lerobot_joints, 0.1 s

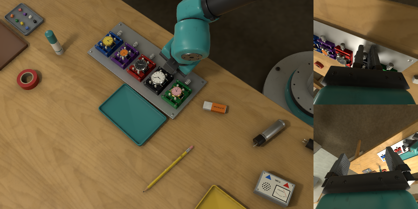R joints -8 19 98 -22 67 17, 577 -305 1120, 0 0 -100, 0 100 0, 94. L joints -18 61 79 -7 31 49, 745 -9 827, 17 -32 -93, -43 83 -36, 15. Camera 908 502 1699, -8 -43 -90, -93 36 -9
{"right_j1.pos": -8.1, "right_j2.pos": 19.4, "right_j3.pos": 98.4, "right_j4.pos": -21.7, "right_j5.pos": 66.7, "right_j6.pos": 17.5, "right_grip.pos": 100, "left_j1.pos": -17.6, "left_j2.pos": 61.0, "left_j3.pos": 78.9, "left_j4.pos": -7.3, "left_j5.pos": 31.4, "left_j6.pos": 49.4, "left_grip.pos": 16}

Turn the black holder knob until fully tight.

{"right_j1.pos": -8.1, "right_j2.pos": 19.4, "right_j3.pos": 98.4, "right_j4.pos": -21.7, "right_j5.pos": 66.7, "right_j6.pos": 17.5, "right_grip.pos": 100, "left_j1.pos": -18.2, "left_j2.pos": 61.9, "left_j3.pos": 77.4, "left_j4.pos": -11.1, "left_j5.pos": 35.1, "left_j6.pos": 53.3, "left_grip.pos": 10}
